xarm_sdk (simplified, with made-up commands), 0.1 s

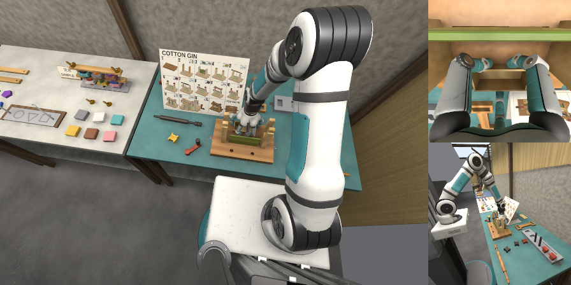R 492 118 847, 0 1 -100, 81 59 0, 75, tips 0 -34 146, 33 -10 146, 38 52 146, -22 31 146, -60 -18 146. Base. Camera 3 197 1658, 43 7 -90, 16 -99 0
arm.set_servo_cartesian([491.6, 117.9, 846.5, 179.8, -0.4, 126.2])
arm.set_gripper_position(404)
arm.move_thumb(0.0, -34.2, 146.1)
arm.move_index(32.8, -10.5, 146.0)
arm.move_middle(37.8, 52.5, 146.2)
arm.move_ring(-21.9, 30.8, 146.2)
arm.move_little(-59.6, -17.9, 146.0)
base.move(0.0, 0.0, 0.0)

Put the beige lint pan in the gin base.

arm.set_servo_cartesian([491.6, 117.8, 846.4, 179.8, -0.4, 126.3])
arm.set_gripper_position(323)
arm.move_thumb(-0.5, -34.3, 145.1)
arm.move_index(30.3, -6.0, 144.1)
arm.move_middle(32.3, 46.5, 145.2)
arm.move_ring(-17.7, 23.7, 142.2)
arm.move_little(-53.6, -13.9, 145.0)
base.move(0.0, 0.1, 0.0)
